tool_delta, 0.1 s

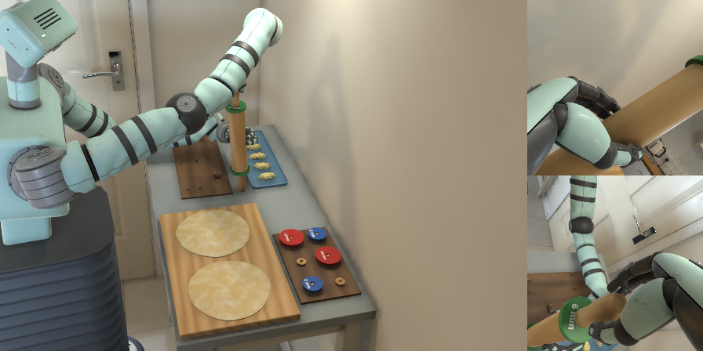R -56 631 1345, 7 100 6, -77 1 64, 39, tips 12 13 104, 18 65 105, 4 65 105. L -42 800 1364, -11 -26 -96, -99 7 10, 39, tips 15 -13 105, 18 -64 105, 3 -64 106. Base. Camera 979, 2 56 83, 100 -3 0

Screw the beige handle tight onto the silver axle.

R499500500500500500499t500500500m500500500 L498500499500500499485t501475494i499514497m500510497
